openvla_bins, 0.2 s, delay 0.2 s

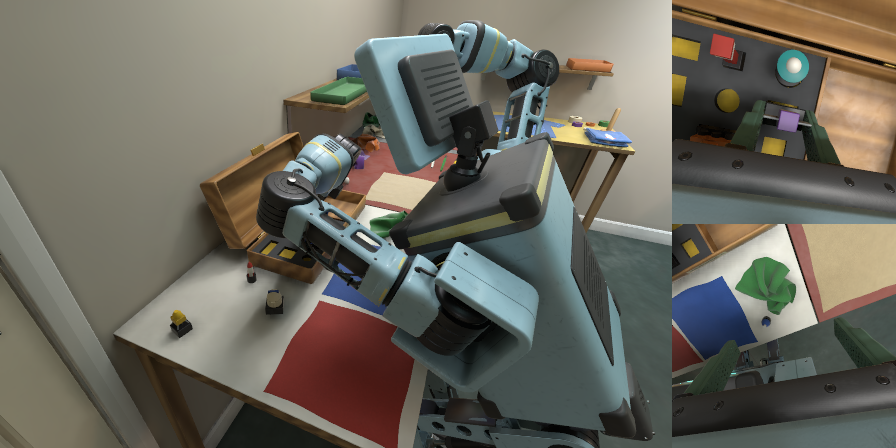R 237 -277 919, -3 84 55, 54 -45 71, 110. L -67 -48 980, -42 66 62, 38 -50 78, 43. Base. Camera 1374, 3 -84 -55

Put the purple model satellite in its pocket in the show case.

128 128 128 128 128 128 255 128 129 129 128 128 128 86 128 128 128
